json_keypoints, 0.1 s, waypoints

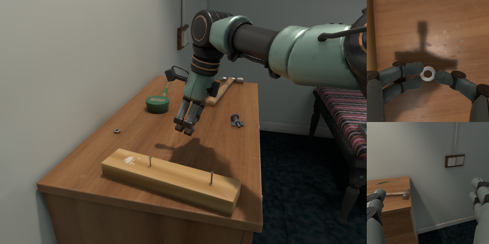R 624 -257 1172, 85 53 -7, 53 -85 1, 126, tips 0 -75 146, 12 74 147, -12 74 147. L 462 486 1009, 16 12 -98, 57 -82 -1, 15, tips 0 18 130, 12 -14 131, -12 -15 130. Camera -17 803 1311, 76 -48 -44, -53 -85 1
{"right": {"points": [522.8, -320.3, 1180.2, 585.5, -194.9, 1171.2, 663.1, -318.7, 1172.2], "thumb": [0.0, -74.9, 145.6], "index": [11.5, 73.6, 146.7], "middle": [-11.5, 73.6, 146.7]}, "left": {"points": [443.3, 471.0, 1126.7, 472.4, 471.4, 1009.0, 452.3, 500.3, 1009.4], "thumb": [0.0, 17.8, 129.6], "index": [11.5, -13.8, 130.6], "middle": [-11.5, -15.2, 130.0]}}

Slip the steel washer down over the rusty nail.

{"right": {"points": [522.9, -320.3, 1179.8, 585.7, -194.9, 1170.8, 663.2, -318.8, 1171.7]}, "left": {"points": [408.4, 477.3, 1136.4, 430.6, 491.6, 1018.9, 415.5, 505.4, 1019.5], "thumb": [0.0, 14.7, 128.2], "index": [11.5, -11.6, 130.8], "middle": [-11.5, -13.1, 129.2]}}
